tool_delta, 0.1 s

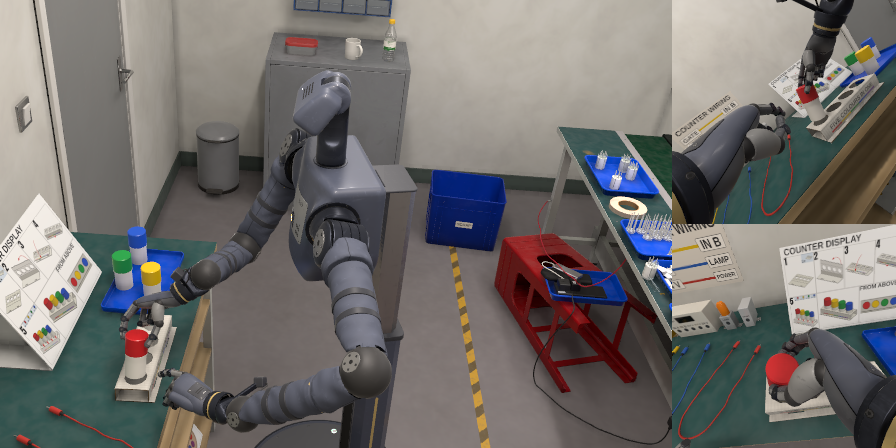R -395 1188 1329, -27 71 -65, -93 0 38, 47, tips 15 15 124, 23 77 125, 6 78 126, -11 43 56, -22 42 51. L -276 1220 1169, -53 79 32, 68 61 -40, 0, tips 33 -78 94, 29 -110 121, 5 -40 64, -10 -38 59, -22 -37 54. Base. Camera 1342, 4 53 85, 100 -7 0

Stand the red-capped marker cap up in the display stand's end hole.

R502500501500499500485t501518497i499492499m500490498r500500500l501499501 L500500500t500501500m500500501r500500500l500500501 B500500500
